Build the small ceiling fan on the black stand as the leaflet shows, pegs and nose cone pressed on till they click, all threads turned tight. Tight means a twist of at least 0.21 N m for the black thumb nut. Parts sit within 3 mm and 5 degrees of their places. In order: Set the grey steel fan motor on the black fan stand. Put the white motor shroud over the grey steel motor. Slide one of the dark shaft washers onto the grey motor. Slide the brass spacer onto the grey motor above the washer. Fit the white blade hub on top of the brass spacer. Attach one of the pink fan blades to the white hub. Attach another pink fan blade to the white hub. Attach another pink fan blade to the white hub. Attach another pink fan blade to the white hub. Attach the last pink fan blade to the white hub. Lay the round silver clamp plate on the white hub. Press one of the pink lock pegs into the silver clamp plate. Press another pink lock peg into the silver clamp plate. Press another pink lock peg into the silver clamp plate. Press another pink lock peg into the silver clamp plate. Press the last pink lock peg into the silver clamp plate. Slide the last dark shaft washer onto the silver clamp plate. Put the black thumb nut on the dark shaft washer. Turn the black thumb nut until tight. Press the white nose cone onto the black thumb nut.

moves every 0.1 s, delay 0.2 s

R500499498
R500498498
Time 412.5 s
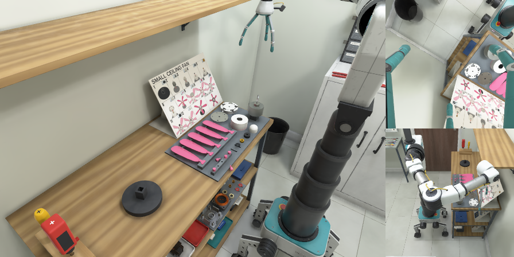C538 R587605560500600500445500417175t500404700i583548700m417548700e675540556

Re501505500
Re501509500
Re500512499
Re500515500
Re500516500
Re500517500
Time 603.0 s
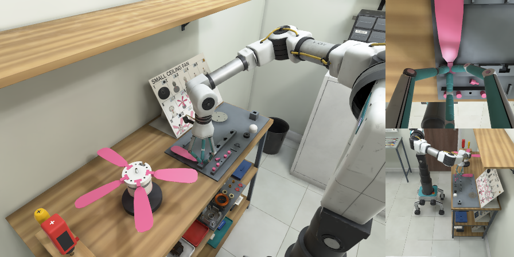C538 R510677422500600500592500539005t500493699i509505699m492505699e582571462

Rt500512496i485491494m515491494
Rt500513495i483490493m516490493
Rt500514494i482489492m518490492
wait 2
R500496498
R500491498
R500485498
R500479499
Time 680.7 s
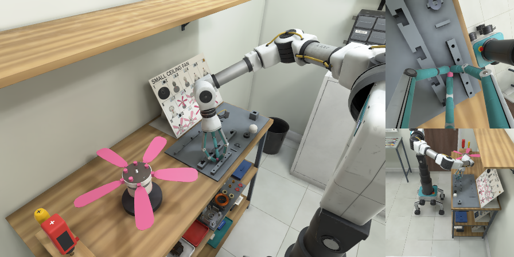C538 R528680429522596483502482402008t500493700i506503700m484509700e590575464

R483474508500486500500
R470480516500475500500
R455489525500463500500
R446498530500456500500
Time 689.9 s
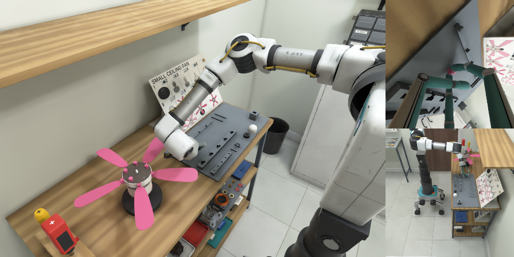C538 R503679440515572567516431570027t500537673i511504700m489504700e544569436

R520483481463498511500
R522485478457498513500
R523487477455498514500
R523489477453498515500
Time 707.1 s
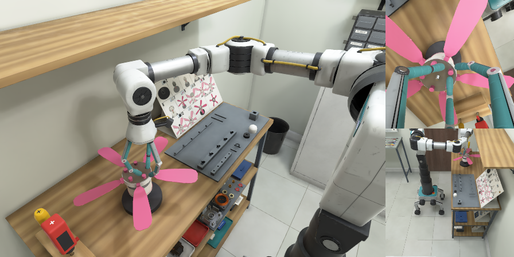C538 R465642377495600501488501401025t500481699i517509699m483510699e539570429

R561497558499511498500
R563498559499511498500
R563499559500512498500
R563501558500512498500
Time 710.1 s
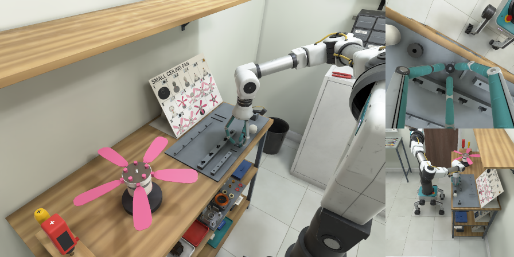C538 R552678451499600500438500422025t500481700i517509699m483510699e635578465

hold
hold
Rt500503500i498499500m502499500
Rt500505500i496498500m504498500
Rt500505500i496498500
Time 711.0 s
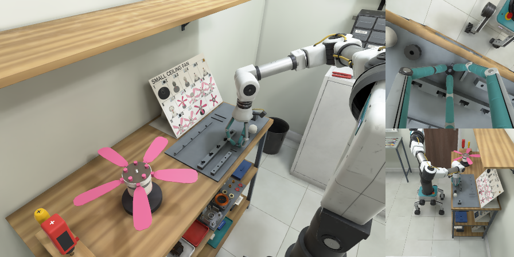C538 R552680451499600500436500423015t500487700i513507699m487508699e635578465

Rt500506497i492495496m508495496
Rt500504499i495497498m505497498
Ri496498499m505497498
hold
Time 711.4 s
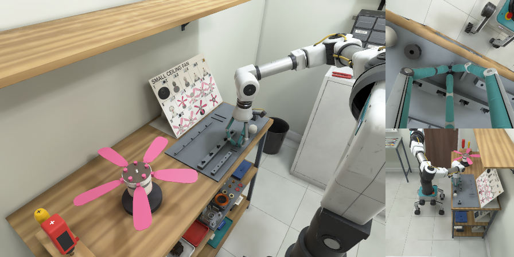C538 R551680451499600500436499423009t500491698i510505698m489506699e635578465

Rt500503499i495497498m505497498
Ri494497498m506496498
hold
Rt500504499
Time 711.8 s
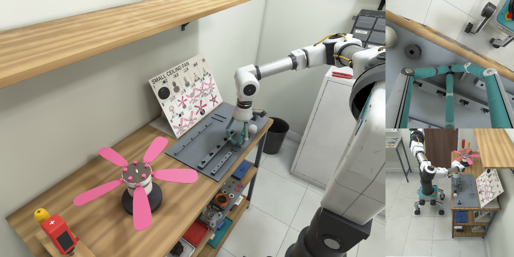C538 R552680451499600500436500423009t500491698i510505698m489506699e635578465

R500498498m507496498
R500491498
R499480497
R491467493e497489502
R481458485
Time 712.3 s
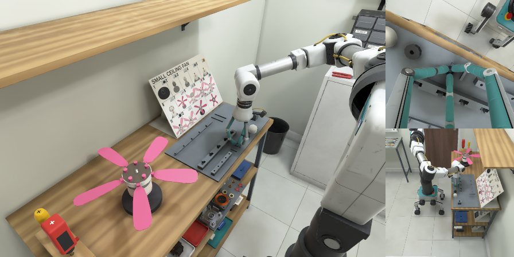C538 R552678451499600500436500423009t500491699i510505699m489506699e635578465

R465455475
R453457466
R444459459
R441461456e434497504
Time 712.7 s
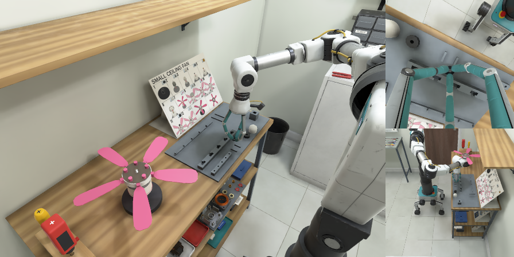C538 R543665445499600500436499423009t500491699i510505698m489506699e628575467

R440461455e430495500
R440461455e429492496
R440461456e430492492
R440462455e429490487
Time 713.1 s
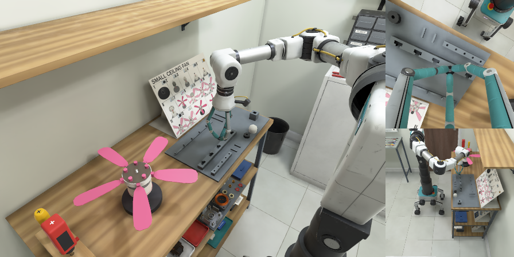C538 R527655433499600500436500423009t500491699i510505698m489506699e611575468

R439464455e430489483
R438469454
R437478453
R435487452
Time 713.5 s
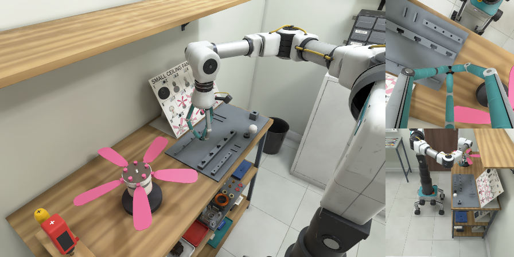C538 R507643419499600500436500423009t500491699i510505699m489506699e587572464

R434494450
R433498450
R433499450
R434499450
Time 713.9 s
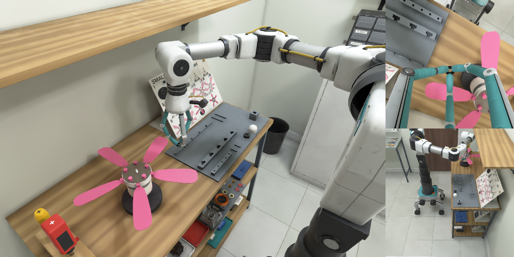C538 R484639402500600500436500423009t500491699i510505698m489506699e559570449

R436499452500500501500
R441499456
R454503466
R470506476
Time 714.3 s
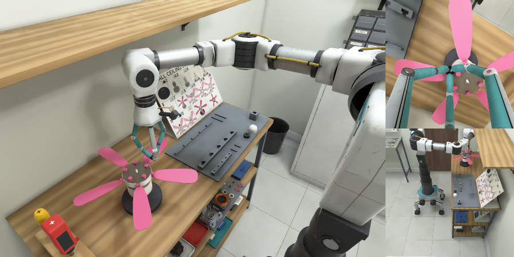C538 R466639388500600500436500423009t500491699i510505699m489506699e544569436

R484506487
hold
hold
hold
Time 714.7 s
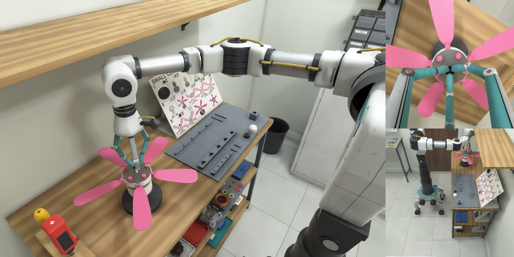C538 R456641381500600500436500423009t500491699i510505699m490506699e535570424

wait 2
R501500498
R501502498
R501503498
R500503498
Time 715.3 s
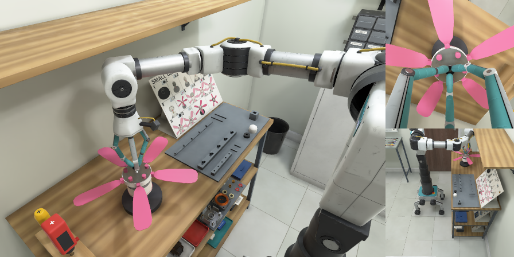C538 R456641381499600500436499423009t500491699i510505699m490506699e535570424

R500503499
R500504499
R500504499
R500505498
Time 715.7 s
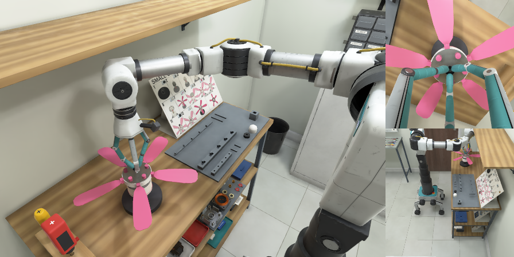C538 R456642380499600500436499423009t500491699i510505699m490506699e535571423

R500505498
R500506498
R500507498
R501506499
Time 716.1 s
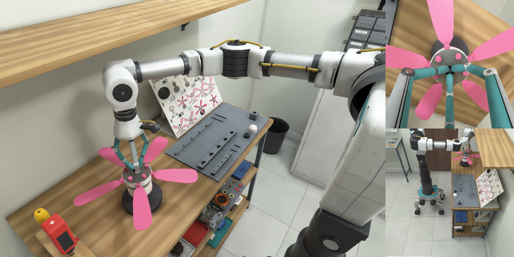C538 R456644380499600500436499423009t500491699i510505699m490506699e535572423

R501504499
hold
hold
hold
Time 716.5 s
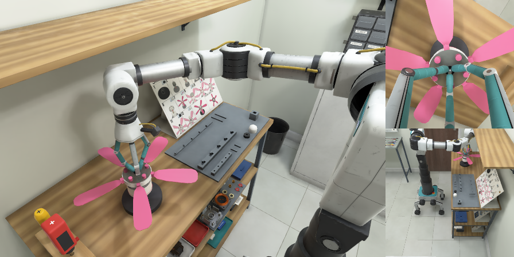C538 R456646380499600500436499423009t500491699i510505699m490506699e535572423

R500499498500499500500t500503499i495497498m505497498
Rt500496500i501501500m499500499
Rt500487500i509506500m492505500
R500498499500500500500t500484501i513508501m488507501
R502491500t500488501
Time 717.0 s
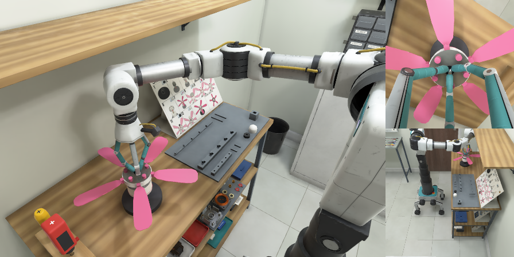C538 R456646380499600500436499423010t500489699i510506698m489506698e535572423

R505484503500498500500
R518481513500488500500t500497500m495503500
R534485524501476500500t500499500m498502500
R549491536501465500500m499501500
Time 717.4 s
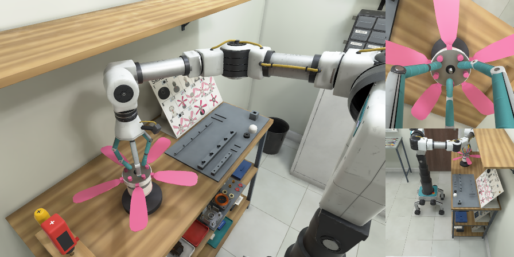C538 R456644381499600500437499422038t500474700i522513699m478512699e535572424

R560495544500458500500t500501500
R565498548500454499500
R567499550500452499500
R567499550501452499500
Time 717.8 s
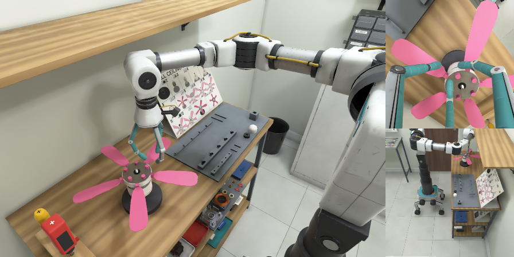C538 R471641393498600500470499405040t500473699i522513699m477514699e546570438

R567499549501452499500
R566502548501452499500
R566506548500452499500
R565513548500452499500
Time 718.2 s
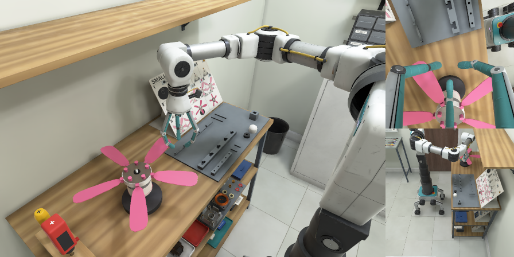C538 R492641410499600500522500402040t500474699i522513699m477514699e566570454

R564519547500452499500e576502523
R563523547501452499500
R563524546501451499500
R563525546501451499500
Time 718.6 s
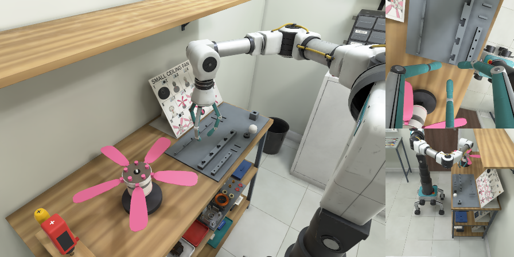C538 R512645426499600499568500426040t500474699i522513699m477514699e589570465

R563525546501451499500
R564526547501452500500
R563525547500452500500
R564526547500452500500
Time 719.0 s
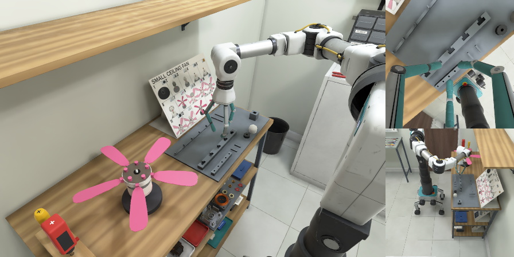C538 R532654441500600500596500471040t500474699i522513699m477514699e613571468

R562526546500453500500
R558530542501461500500
R551533537501470500500
R539532528501482500500
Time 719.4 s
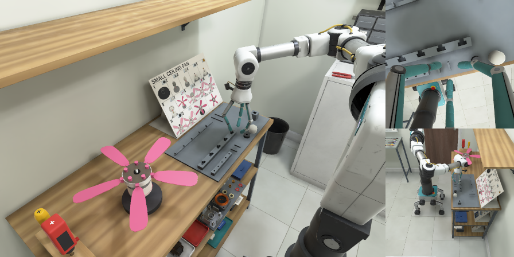C538 R554664459499600499596501527040t500474699i522513699m477514699e640571465

R527527520e517497494
R515517511e508497497
Re505499498
hold
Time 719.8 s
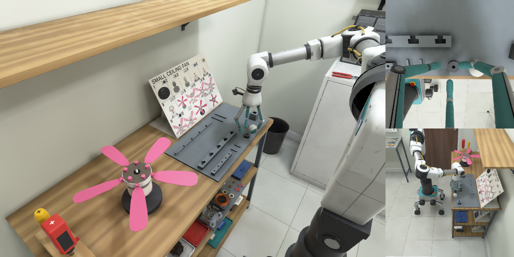C538 R564673467500600500591500541040t500474699i522513699m477514699e648571463

hold
R500499499
hold
R500500498
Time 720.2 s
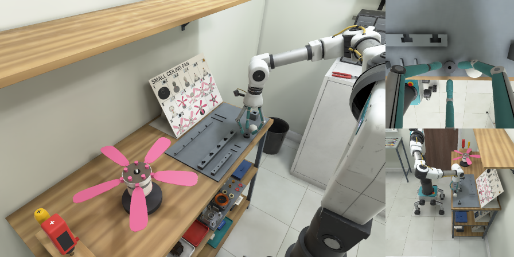C538 R565674468499600500591500541040t500474699i522513699m477514699e649571463

R500505498
R500512498
R501517498
R501519498
R501513499
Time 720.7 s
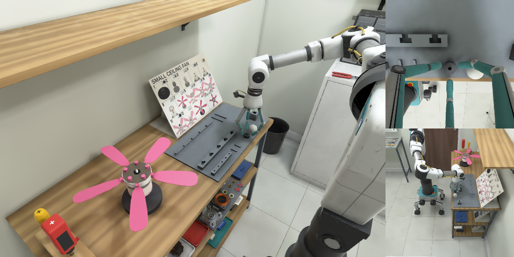C538 R565677467500600500591500541040t500474699i522513699m477514699e648572463

R500507499
hold
hold
hold
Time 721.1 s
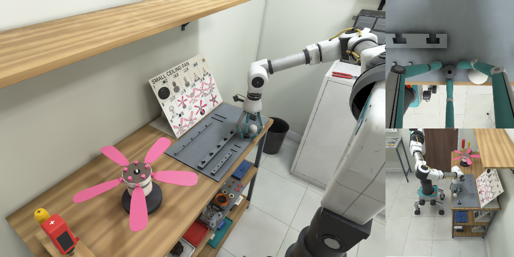C538 R565681467500600500591500541040t500474699i522513699m477514699e647573463

Rt500503500i498499500m502499500
Rt500505500i496498500m504498500
Rt500505500i496498500m504498500
Rt500505500i496498500m504498500
Rt500505500i496498500m504497500
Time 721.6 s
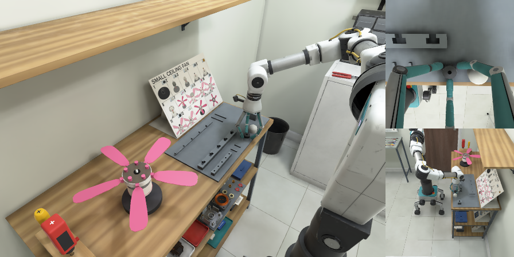C538 R565681468499600500591500541033t500478699i520512699m480512699e647573463

Rt500505500i496498500m504497500
Rt500502499i498498499m502498499
Rt500506498i492495497m508495497
Rt500510496i487492495m513492495
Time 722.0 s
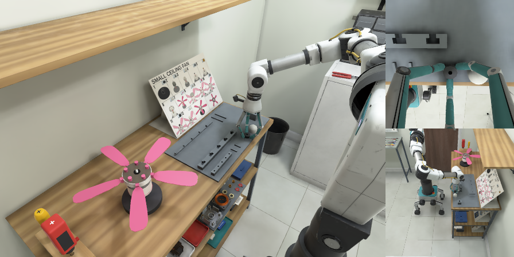C538 R565681467499600500591500541027t500482700i517511700m482511700e647573463

Rt500511496i486492495m514492495
Rt500510497
Rm514492495
hold
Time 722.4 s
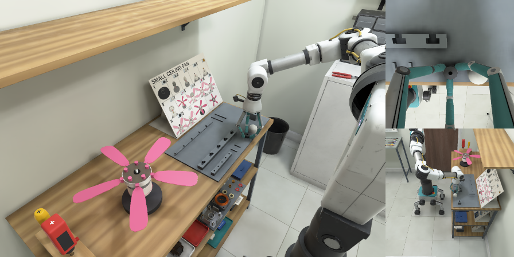C538 R565681468499600500591500541025t500483698i516510699m482511699e647573463

hold
R500489498
R499478497500498499500
R490465491500492500500
R479459482500484500500
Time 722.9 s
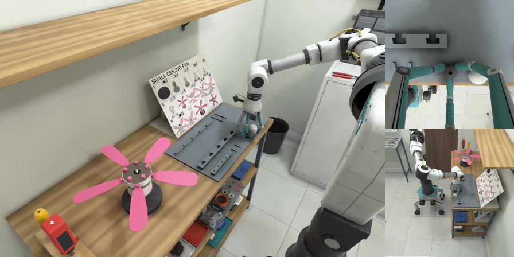C538 R565681467500600500591500541025t500483699i517509699m483511699e647573463

R462458470500473500500i486494495
R449461459500463499500e458497513
R441464453500457499500e444499514
R438466450500454499500e438498513
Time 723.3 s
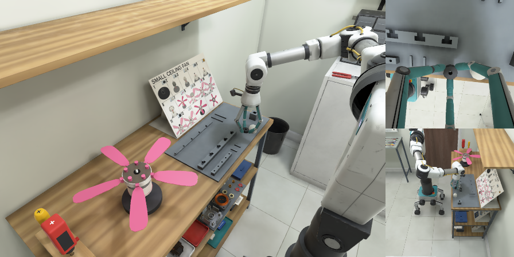C538 R560669463499600500584501554025t500483699i516510699m483511699e645571464

R438467450500454500500e435496510
R437467449500454500500
R437467449500454500500
R437466449500453500500
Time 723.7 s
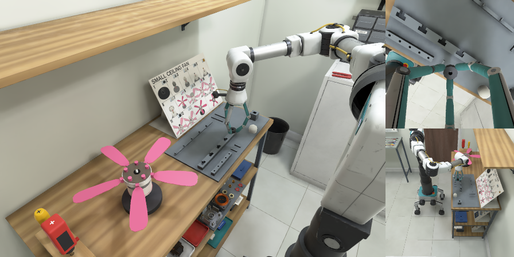C538 R541659448500600500550500587024t500483699i516510699m482510699e626570468

R437466450500453501500
R437467449499453501500
R437469449500454501500
R436472448500454500500t500508498m515493495
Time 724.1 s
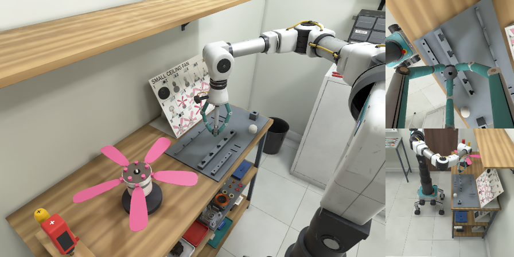C538 R518647431500600500494500600024t500483699i516510699m482510699e595568466

R435480448500454500500
R434487447500453500500e427494466
R434494445500453501500e428496460
R433497445500453501500
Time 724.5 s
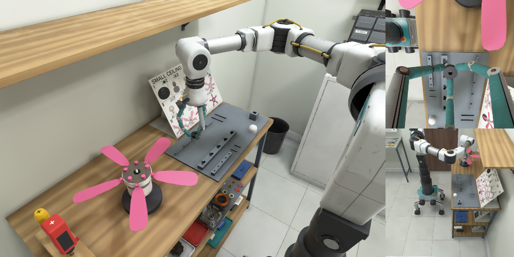C538 R501640417501600500452500588025t500483699i516510699m483511699e577565460

R433499444500453501500
R434499445500454501500
R436499447500455501500
R441499451500458501500i485495496
